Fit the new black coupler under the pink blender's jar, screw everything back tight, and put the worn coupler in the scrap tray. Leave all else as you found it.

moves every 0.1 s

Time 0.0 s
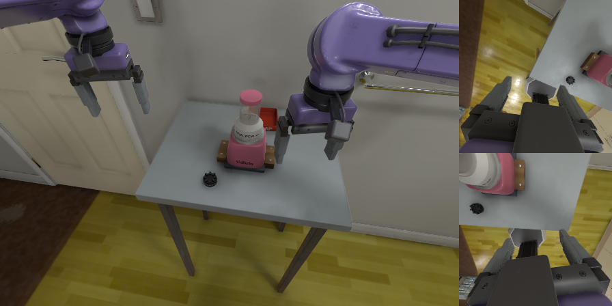C546 R536584326500600500600500509094e602527274 L442573350500600500600500508094e434512266

hold
R500497500 L500497500
R500491500e500491500 L500491500e500491500
R500481500e500482500 L500482500e500482500
R500473500e500474500 L500473500e500474500
R500468499e499471499 L500467499e500472500
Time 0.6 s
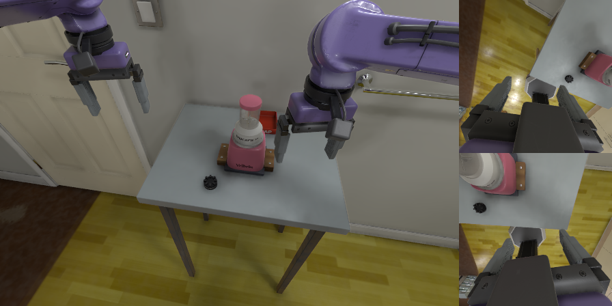C546 R536583326500600500600500509094e602527274 L442573350500600500600500508094e434512266

R500469499e499471499 L500469499e500473500
R500471500e499472499 L500471500e500473500
R500474500e500474500 L500475500e500474500
R500480500e501476502 L500479500e500474500
R500488500e501484502 L500488500e500482500
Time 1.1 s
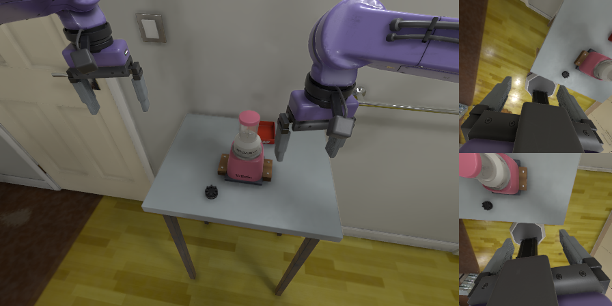C546 R536582326500600500600500509094e602526273 L442572350500600500600500509094e434512266

hold
hold
hold
hold
hold
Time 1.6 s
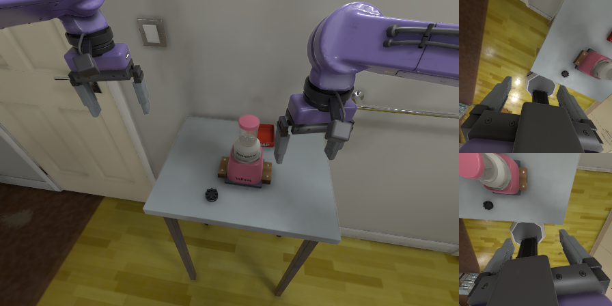C546 R536584326500600500600500509094e602527274 L442573350500600500600500508094e434512266

B501500499
B509500495
B524500487
B540499478
B550499473
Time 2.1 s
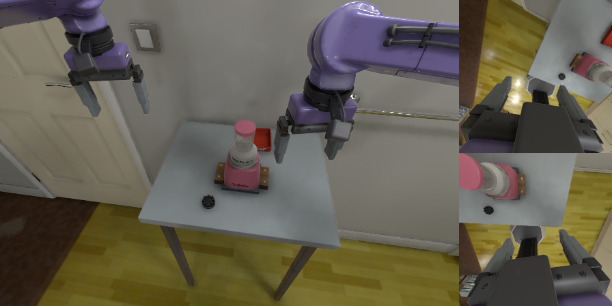C546 R536583326500600501600500509094e602527276 L442572350500600501600500508094e435512268

R501503506 B551499473
B544499477
B531499482
hold
hold
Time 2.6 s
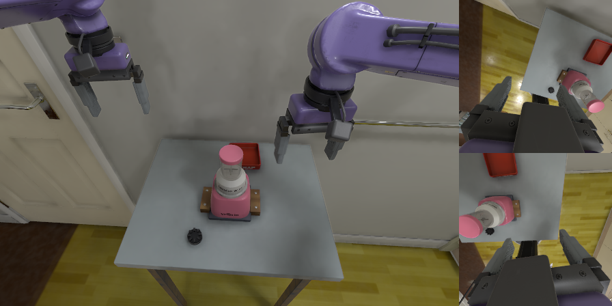C547 R536584325500600499600500509094e602527272 L442573350500600499600500509094e434512265

hold
hold
hold
hold
hold
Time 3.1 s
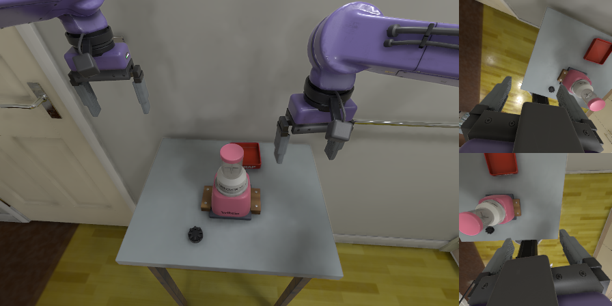C547 R536584326500600500600500509094e602527273 L442573350500600500600500508094e434512266

hold
hold
hold
hold
R503502502500508500472 L507501499500508500500
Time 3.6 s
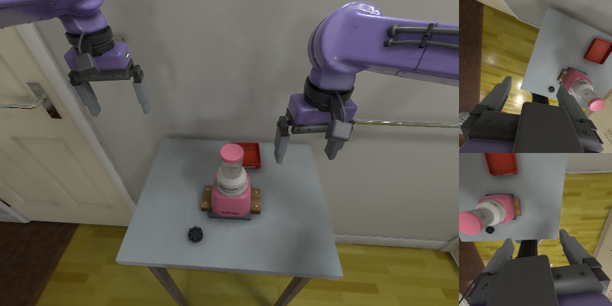C546 R536584326500600500600500509094e602527274 L442573350500600500600500508094e434512266

R507504502500516500500 L513502496500516500500
R510507503500522500500 L522503494500521500500
R513509504500524500500 L527503493500523500500
R515511506500525500500e505501495 L533504492500523500500
R517512507500525500500e506503496 L537505491500524500500
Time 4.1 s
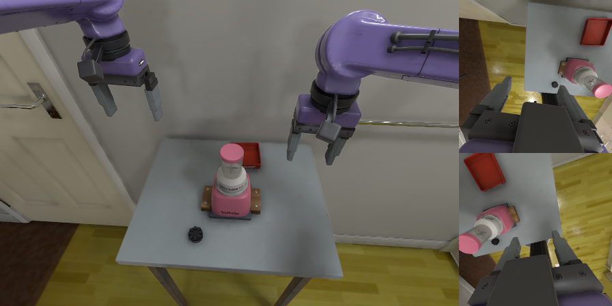C546 R540586327500600500598500480066e603526271 L450574348500600500598500481094e435512266

R519513508500524500500 L540506490500524500500
R521514508500524500500 L541506490500524500500
R522515509500524500500 L541506490500523500500
R522516509500524500500 L541506490500523500500
R522516509500524500500e506504497 L541506490500523500500
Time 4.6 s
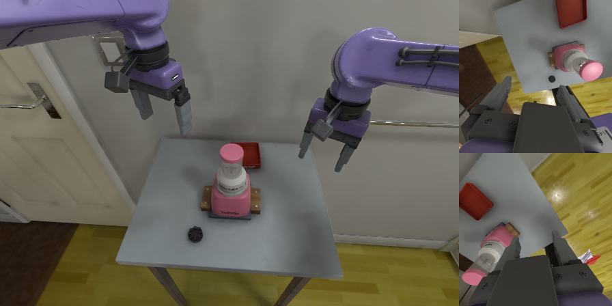C546 R549593331500600500584500446066e605527270 L468577344500600500586500448094e439512265

R521515508500524499500e506504497 L541506490499523500500
R520514507500525499500 L541506490499523499500
R518513507501525500500 L541506490499524499500
R516511507501524500500 L540506490500524499500
R514510506500524500500 L539505490500524500500
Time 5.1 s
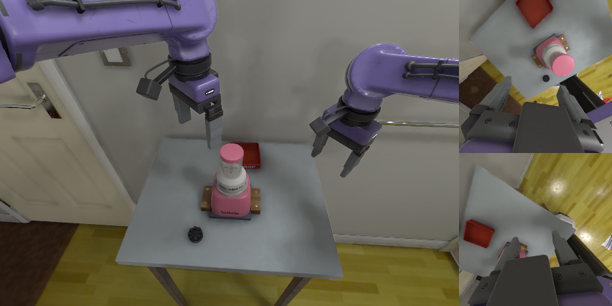C546 R557599334500600500560500420066e607528268 L485579339500600499563500422094e444513267

R512508505500524500500e498497499 L536505491500523500500
R510507504500523500500e498497499 L532505492500523500500
R506505503500516500500e499498499 L527504494500523499500
R503502501e499498499 L521503495500522499500
Re499499500 L513502497500516499500
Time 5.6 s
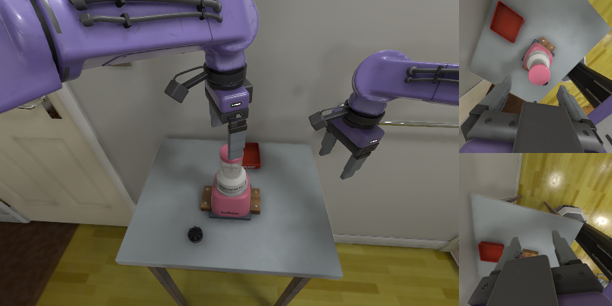C546 R561602336500600500535500406066e606527268 L498581336500600500533500405094e448515270

L506500498
hold
hold
L500500500
hold
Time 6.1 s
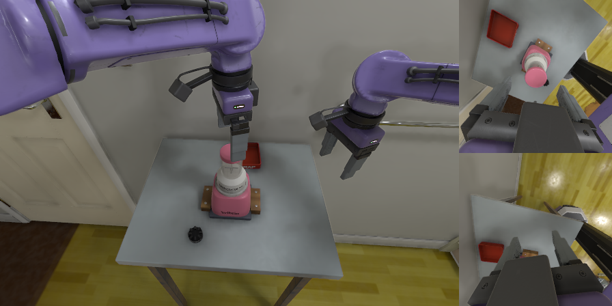C546 R561602336500600500535500406066e606527268 L500582335500600500525500403094e448516270

L500506500500500500476
L500515500
L501525499
L501530499
L501530500
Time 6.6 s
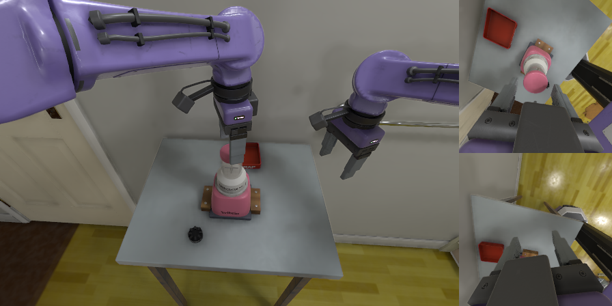C546 R561601336500600500535500406066e606527268 L500588335500600500525500403070e449517271

L500526500
L500521500
L500517499
L500512500
hold
